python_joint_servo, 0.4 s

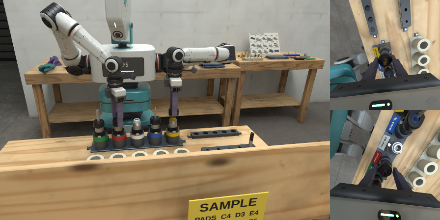R joints 143 6 -129 116 -43 51 143, 333 -33 133, 0 0 -100, 94 35 0, 60. L joints 114 59 -96 129 -71 94 -22, 331 223 168, 0 0 -100, 100 -5 0, 49. Torso joints 328. Base. Camera 1347 31 611, -91 14 -39, 14 99 1
right.servo_j([2.489, 0.104, -2.257, 2.030, -0.749, 0.883, 2.488])
right.gripper.move(0.060)
left.servo_j([1.986, 1.033, -1.674, 2.259, -1.246, 1.635, -0.392])
left.gripper.move(0.049)
torso.move(0.328)
base.move(0.000, 0.000, 0.000)

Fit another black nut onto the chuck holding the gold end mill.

right.servo_j([2.486, 0.100, -2.259, 2.028, -0.751, 0.880, 2.490])
left.servo_j([1.932, 1.049, -1.744, 2.296, -1.346, 1.558, -0.386])
left.gripper.move(0.038)
torso.move(0.330)
